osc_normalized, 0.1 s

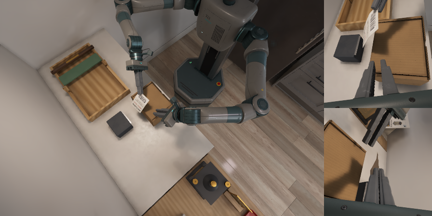R 749 -24 241, 59 68 -43, 64 -8 76, 0. L 762 110 190, 21 -64 -74, -98 -12 -17, 14. Base. Camera 928 314 1069, -22 -22 -95, -68 73 -1

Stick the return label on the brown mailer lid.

[-0.054, 0.016, -0.016, 0.009, -0.022, 0.003, 0.99, 0.000, 0.000, 0.000, 0.000, 0.000, 0.000, 0.78, 0.000, 0.000, 0.000]
